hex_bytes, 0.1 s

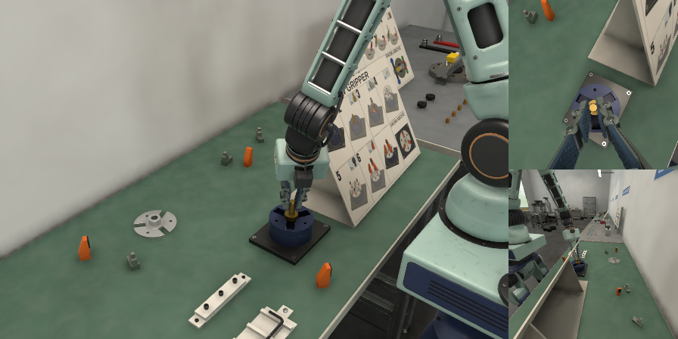R 83 618 843, -4 92 40, 100 0 8, 14. Base. Camera 1573, 0 54 84, 100 0 0

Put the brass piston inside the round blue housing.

7F380481D800800800FFF800800800
